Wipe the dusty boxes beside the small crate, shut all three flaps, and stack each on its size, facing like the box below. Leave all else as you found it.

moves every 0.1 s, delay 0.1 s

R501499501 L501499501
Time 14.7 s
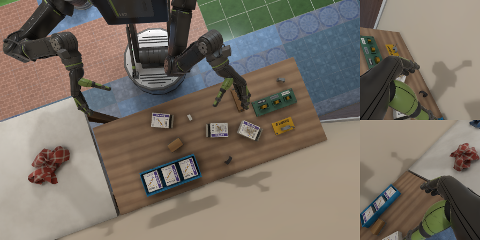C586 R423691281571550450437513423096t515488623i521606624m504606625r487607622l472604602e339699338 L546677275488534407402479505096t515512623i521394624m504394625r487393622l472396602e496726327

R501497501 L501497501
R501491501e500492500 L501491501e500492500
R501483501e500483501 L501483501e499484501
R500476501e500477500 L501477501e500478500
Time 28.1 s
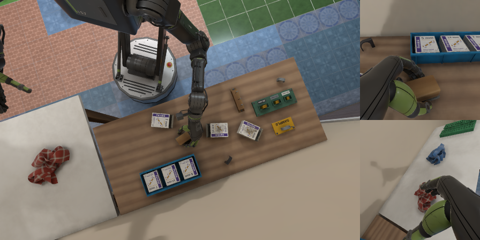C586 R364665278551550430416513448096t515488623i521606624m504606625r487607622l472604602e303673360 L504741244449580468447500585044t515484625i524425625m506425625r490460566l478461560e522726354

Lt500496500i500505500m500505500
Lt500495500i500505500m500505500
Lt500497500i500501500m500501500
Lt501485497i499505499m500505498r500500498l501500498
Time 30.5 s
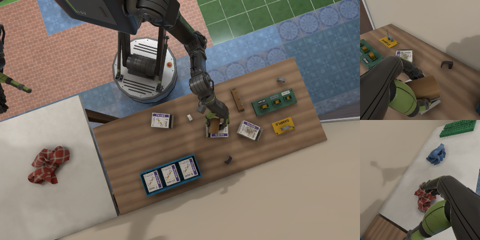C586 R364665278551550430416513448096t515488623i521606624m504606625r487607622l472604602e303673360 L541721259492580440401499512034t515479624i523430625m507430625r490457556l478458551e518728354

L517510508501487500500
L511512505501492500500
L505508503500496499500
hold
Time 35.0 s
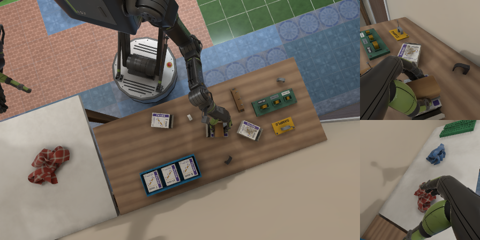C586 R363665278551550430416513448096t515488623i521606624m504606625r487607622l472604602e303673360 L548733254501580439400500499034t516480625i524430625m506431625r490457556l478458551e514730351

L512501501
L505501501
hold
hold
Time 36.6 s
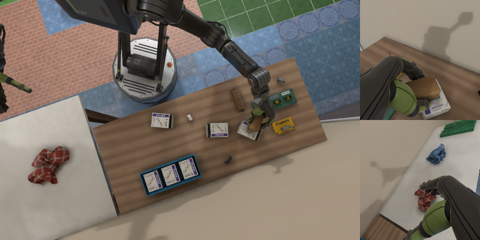C586 R364665278551550430416513448096t515488623i521606624m504606625r487607622l472604602e303673360 L586725260475580445409500542034t515479624i524430625m507430625r490457556l478458551e537714358

hold
hold
hold
hold
L498499500
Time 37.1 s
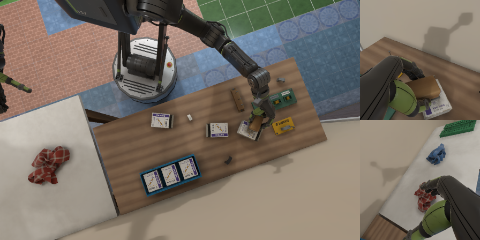C586 R364665278551550430416513448096t515488623i521606624m504606625r487607622l472604602e303673360 L586725260475580445409500541034t515479624i524430625m507430625r490457556l478458551e537714358

L498499500
L498499500
hold
hold
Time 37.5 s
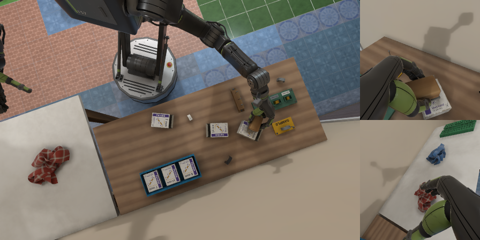C586 R364665278551550430416513448096t515488623i521606624m504606625r487607622l472604602e303673360 L585726260475580445409500541034t515479624i524430625m507430625r490457556l478458551e536714358

hold
L492502495500501500500
L485506490
L484511489
L486514491
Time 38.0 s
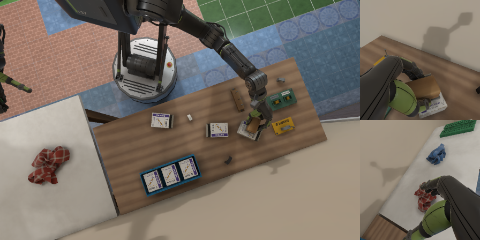C586 R364665278551550430416513448096t515488623i521606624m504606625r487607622l472604602e303673360 L582728257475580445409500542034t515479624i524430625m507430625r490457556l478458551e535716356

L492513495
L498509498
L507505498
L514501495
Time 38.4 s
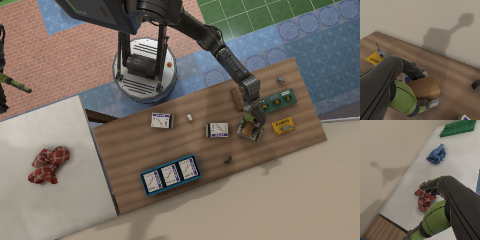C586 R364665278551550430416513448096t515488623i521606624m504606625r487607622l472604602e303673360 L579733254475580445409500542034t515480624i524430625m507430625r490457556l478458551e533717355

L518501493
L516501494
L503500499
L489500505
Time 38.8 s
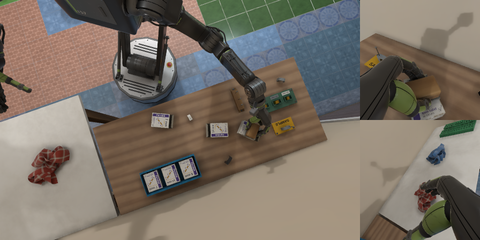C586 R364665278551550430416513448096t515488623i521606624m504606625r487607622l472604602e303673360 L586733252475580445409500542034t515480624i524430625m507430625r490457556l478458551e536715352

L482500509
L482500509
L495500503
L509501496
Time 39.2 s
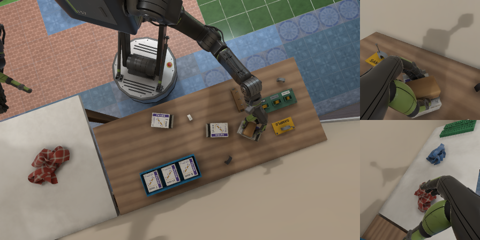C586 R364665278551550430416513448096t515488623i521606624m504606625r487607622l472604602e303673360 L580733255475580445409500542034t515479624i524430625m507430625r490457556l478458551e533717355

L517501493
L516500494
L503500499
L489500505t504470491
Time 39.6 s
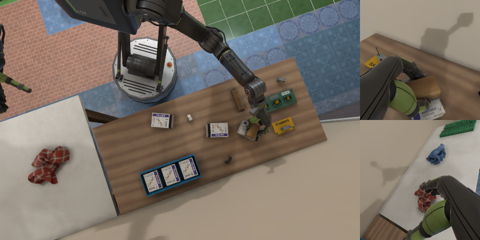C586 R364665278551550430416513448096t515488623i521606624m504606625r487607622l472604602e303673360 L586733252475580445409500542034t515480624i524430625m507430625r490457556l478458551e536715352

L482500509e494507513
L482500509
L495500503
L509500496
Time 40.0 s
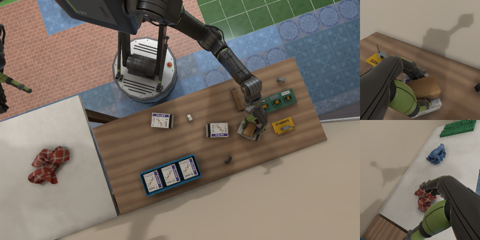C586 R364665278551550430416513448096t515488623i521606624m504606625r487607622l472604602e303673360 L580733254475580445409500542034t515479624i524430625m507430625r490457556l478458551e534717356

L517500492
L515500493
L503500500
L489500506
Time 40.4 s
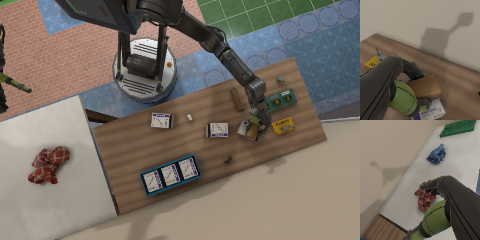C586 R364665278551550430416513448096t515488623i521606624m504606625r487607622l472604602e303673360 L586733252475580445409500542034t516480624i524430625m507430625r490457556l478458551e536714352

L481500509
L482500508
L495500502
L509500496
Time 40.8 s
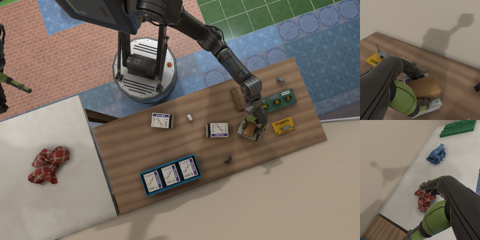C586 R364665278551550430416513448096t515488623i521606624m504606625r487607622l472604602e303673360 L580733254475580445409500542034t516480624i524430625m507430625r490457556l478458551e533717355

L516500493
L516500493
L511500496
Lt502470491
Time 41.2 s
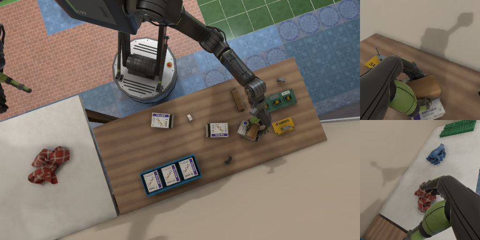C586 R364665278551550430416513448096t515488623i521606624m504606625r487607622l472604602e303673360 L586733252474580445409500542034t516480624i524430625m507430625r490457556l478458551e537714351

hold
hold
L498488500
L496475500
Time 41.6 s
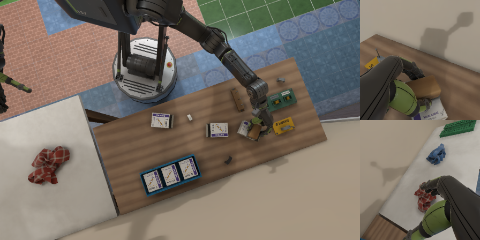C586 R364665278551550430416513448096t515488623i521606624m504606625r487607622l472604602e303673360 L587732252474580446409500542034t516480624i524430625m507430625r490457556l478458551e537713351

L483468498500503500500
L468472496500506500500
L456480495500509500500e500501505
L449489494500510500500
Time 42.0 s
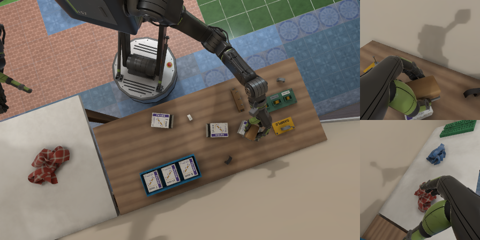C586 R364665278551550430416513448096t515488623i521606624m504606625r487607622l472604602e303673360 L578722250472580447412500547034t516479624i524430625m507430625r490457556l478458551e538712351

L447494494500511500500
L448495493500511500500
L447497493500511500500
L447498493500511500500
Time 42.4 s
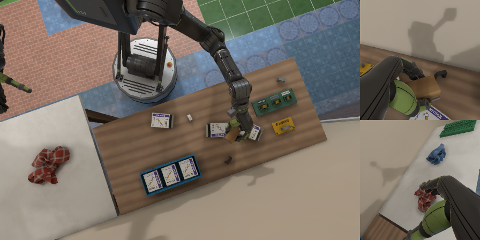C586 R364665278551550430416513448096t515488623i521606624m504606625r487607622l472604602e303673359 L552719247463580453421500562034t516479624i524430625m507430625r490457556l478458551e535716353

L447499494500510501500
L447500494500510501500
L447502493500511500500e496503495
L447503493500511500500
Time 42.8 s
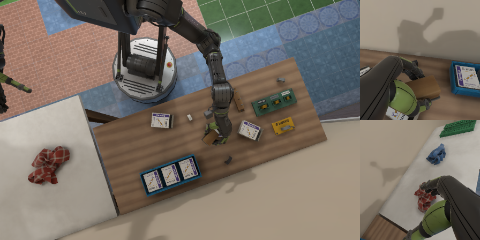C586 R364665278551550430416513448096t515488623i521606624m504606625r487607622l472604602e303673359 L528720244456580460432500573034t516479624i524430625m507430625r490457556l478458551e532718351

L448504494500510501500
L449506494500510501500
L454511495499510500500
L460515495499508500500
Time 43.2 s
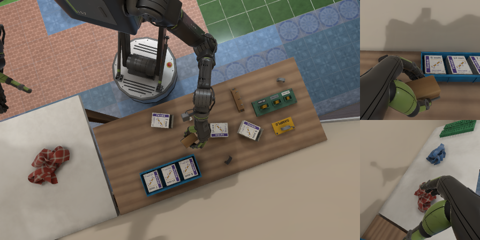C586 R364665278551550430416513448096t515488623i521606624m504606625r487607622l472604602e303673360 L509723242451580466442500582034t516479624i524430625m507430625r490457556l478458551e530719347

L474521497500505500500
L489525500
L497524501
L500521502
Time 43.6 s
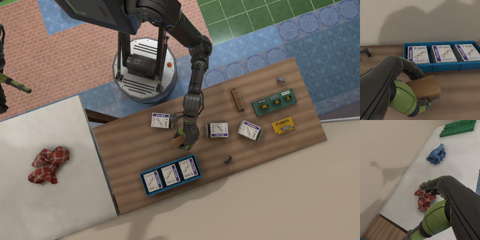C586 R364665278551550430416513448096t515488623i521606624m504606625r487607622l472604602e303673360 L499734241449580469448500585034t516479624i524430625m507430625r490457556l478458551e524724348

L500518502
L500514501
L500507501
L500502501
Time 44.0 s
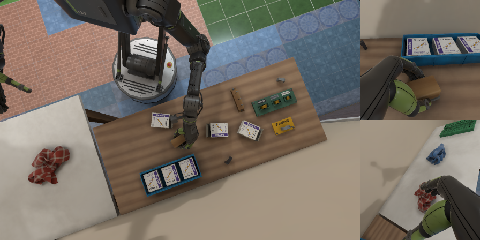C586 R364665278551550430416513448096t515488623i521606624m504606625r487607622l472604602e303673360 L499740241449580469448500585034t516479624i524430625m507430625r490457556l478458551e522725350

hold
hold
hold
Lt501471492m499513496
L501498501
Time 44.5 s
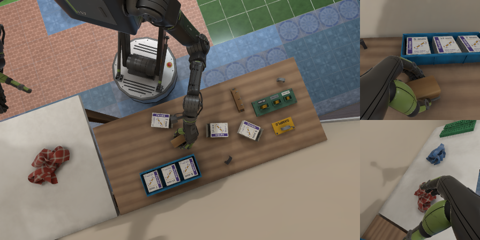C586 R364665278551550430416513448096t515488623i521606624m504606625r487607622l472604602e303673360 L499741241449580469447500585034t515479624i524430625m507430625r490457556l478458551e522725350

hold
hold
hold
Lt504471491m499514495e496503500
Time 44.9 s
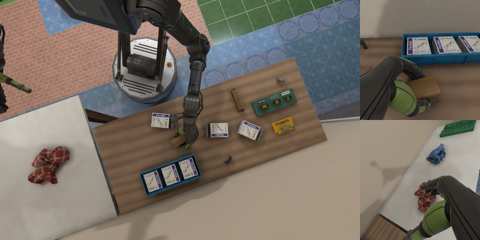C586 R364665278551550430416513448096t515488623i521606624m504606625r487607622l472604602e303673360 L499741241449580469447500585034t514479624i524430625m507430625r490457556l478458551e522725350

Le483510499
Le472515497
Le467515495
Le467513494
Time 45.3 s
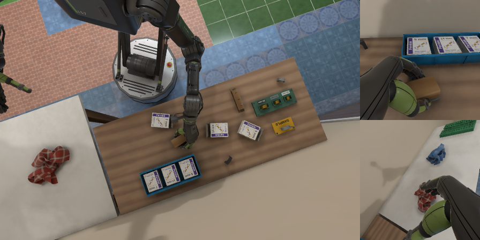C586 R364665278551550430416513448096t515488623i521606624m504606625r487607622l472604602e303673360 L499740241449580469448500585034t515479624i524430625m507430625r490457556l478458551e512730349

L500499501e472510494
Le485505497
hold
hold
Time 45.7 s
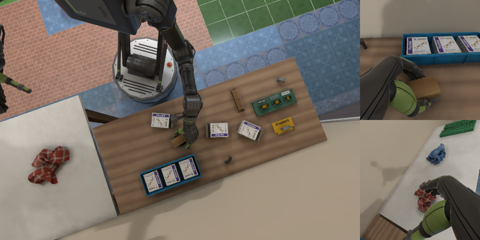C586 R364665278551550430416513448096t515488623i521606624m504606625r487607622l472604602e303673360 L499740241449580469448500585034t515479624i524430625m507430625r490457556l478458551e505733348

hold
Lt502482496i499509498m499509497
Lt500497500i500502500m500502500
Lt500502500i500498500m500498500
Lt500503500i500496500m500496500
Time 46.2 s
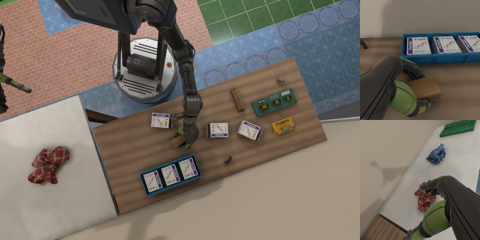C586 R364665278551550430416513448096t515488623i521606624m504606625r487607622l472604602e303673360 L499740241449580469447500585037t515481625i524429626m507429626r490457556l478458551e505733348

Lt500506500i500492500m500492500r500501501l500501501
Lt500509500i500490500m500490500r500501502l501502504
Lt500505500m500493500r500502506l500501503
Li499497500r500501504l501502505
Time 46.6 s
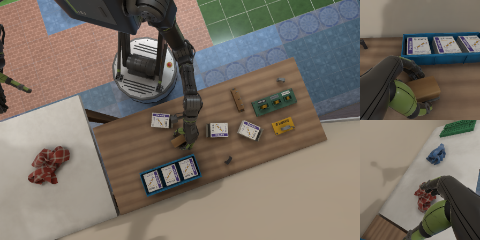C586 R364665278551550430416513448096t515488623i521606624m504606625r487607622l472604602e303673360 L499740241449580469447500585055t514489625i524419626m507419625r490458558l478459554e505733348

Lr500501507l500500503
Lr500501505l500500503
L500494501t501508500i500491500m500491500r500501503l500500502
L500482501r500500502
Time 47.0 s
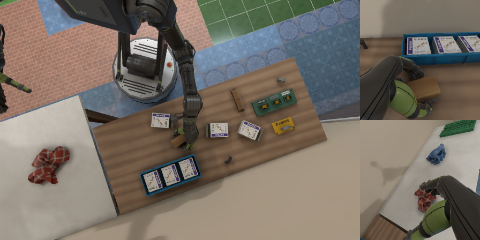C586 R364665278551550430416513448096t515488623i521606624m504606625r487607622l472604602e303673360 L499740241449580469447500585059t515490625i523417626m507416626r490460565l478460558e505733347

L500469501t500507500i500492500m500492500r500500501l501500501
L498460503500498500500t500514500i500486500m500485500l501500501
L494459507500494500500t500509500i500491500m500491500
L489468513501489499500t500513498i500491498m500488499l500501501
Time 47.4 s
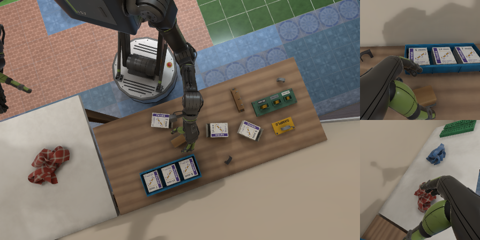C586 R364665278551550430416513448096t515488623i521606624m504606625r487607622l472604602e303673360 L499727242450580467445500584087t515503625i524401626m507402626r490460566l479460559e507731343

L486480517502484499500i500495498
L485488518501482499500m500495500
L485492518501482499500
L485495519502482499500e485504501
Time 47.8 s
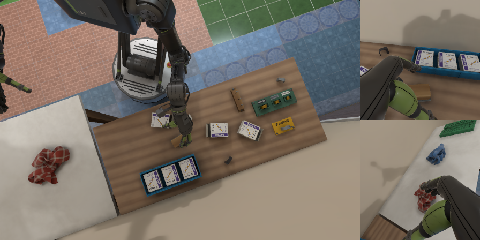C586 R364665278551550430416513448096t515488623i521606624m504606625r487607622l472604602e303673360 L493718249462582456424500565096t515512623i523399626m507394625r490460566l478461560e498734341

L485497519502482499500e493502500
L486499519502481499500
L486500518501482499500e472504499
L485501517502482499500e468504500
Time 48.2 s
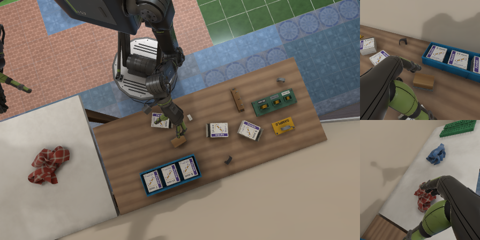C586 R364665278551550430416513448096t515488623i521606624m504606625r487607622l472604602e303673359 L487718257476583449409500542096t515512623i523399626m507394625r490460566l478461560e490735342

L484503517502482499500e472502500
L485506517502482499500e476501502
L488509516502484499500e480501505
L492514511501489500500e487502511
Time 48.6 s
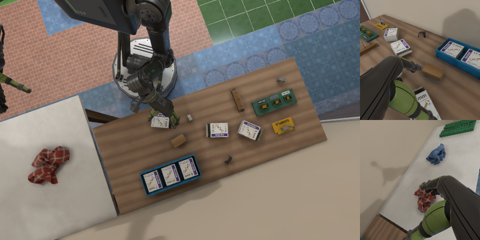C586 R363665278551550430416513448096t515488623i521606624m504606625r487607622l472604602e303673359 L481720263490584447402500519096t515512623i523399626m507394625r490460566l478461560e482736342

L496516507501494500500e494502513
L499510504
L501502501500499500500
hold
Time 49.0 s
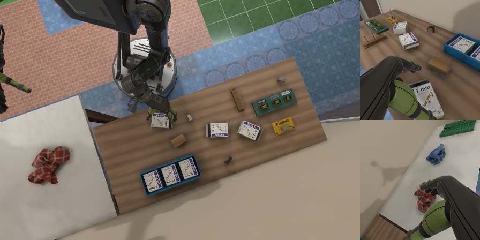C586 R363665278551550430416513448096t515488623i521606624m504606625r487607622l472604602e303673360 L479725266494585447401500511096t515512623i523399626m507394625r490460566l478461560e478737347

hold
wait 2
L502500501
hold
hold
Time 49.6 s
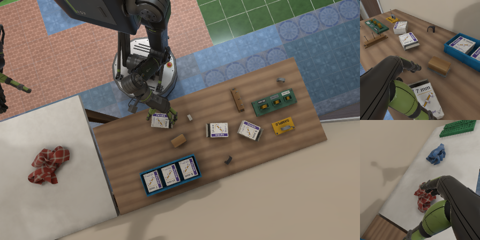C586 R363665278551550430416513448096t515488623i521606624m504606625r487607622l472604602e303673360 L480725266494585447401500510096t515512623i523399626m507394625r490460566l478461560e478737347

L501499500
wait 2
Lt500502499i500493497m500499499
Lt500509496i499489495m499493496r500500510l501501503
Lt500516491i499478488m498485491r498484536l500497524
Lt501520486i498476484m498483488r495444547l495467544
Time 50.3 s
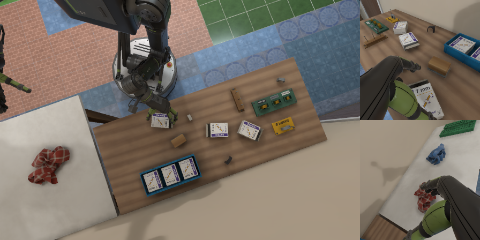C586 R363665278551550430416513448096t515488623i521606624m504606625r487607622l472604602e303673360 L480725266494585447401500510096t515518621i523394624m506390623r490461573l479462562e478737347

Lt499514488m498484487r497417527l491426529
Lt500508492i499491491m499489491r500434504l491419497
Li500496495l493448480
Lr501486493l499482485
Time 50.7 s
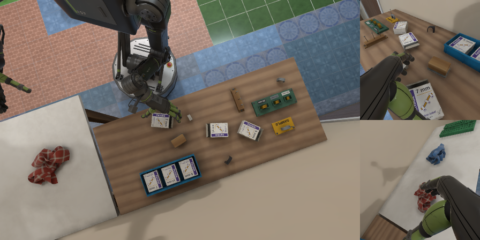C586 R363665278551550430416513448096t515488623i521606624m504606625r487607622l472604602e303673360 L480725266494585447401500510096t515535607i521372609m504371609r487380610l470384593e478737347

L501500501t500498502i500505504m500503503r500497501l503502502
L501508500t500490509i500512510m500512510r500508508l504511510
L500518499t500488510i500512510m500512510l502511510
L500525499t500488508i500507505m500512509r500506504l501505505
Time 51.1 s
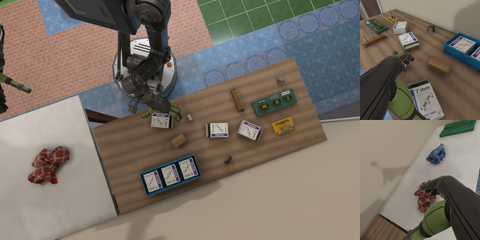C586 R363665278551550430416513448096t515488623i521606624m504606625r487607622l472604602e303673360 L480728265494585447401500510096t515530612i521379615m504377615r488379613l472386595e478737349

L501527500t500494503i500507504m500506503r500505503l500504503e507501519
L501523501t500502498i500507504m500506504r500505503l500509506e508501516
L501516501t500503498m500505503l500508505
L500509501t500501500i500505503m500505503r500504503l500505503
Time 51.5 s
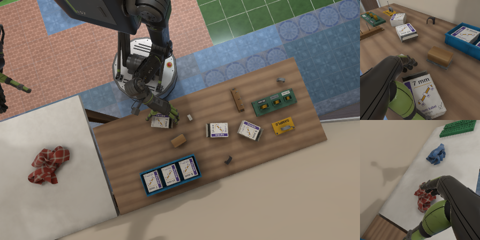C586 R363665278551550430416513448096t515488623i521606624m504606625r487607622l472604602e303673360 L480739265494585447401500510096t515524616i521388621m504386621r488386618l472395602e481737356

Lt500497502i500505503m500506503r500504503l500504502
L499499501t500495503i500505503r500505503l500505503
Lt500495503i500506503m500505502r500506502l500505502
L499499501t500495503i500505502m500505501r500506501l500504502
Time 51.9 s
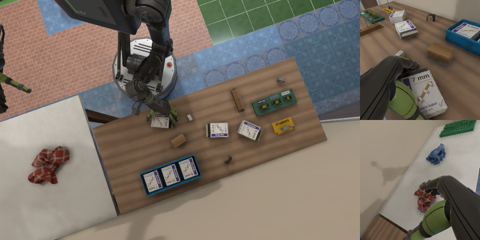C586 R363665278551550430416513448096t515488623i521606624m504606625r487607622l472604602e303673360 L479740265494585447401500510096t515521618i521394624m504393625r488392621l473404606e481737356

Lt500494503i500504501m500505500r500505500l500501501
L499499501t500494503i500499500m500504500r500505500l500511502
L499499501t500495502m500505500r500505500l500504502
L499500501t500499500m500505500r500505500l500504501
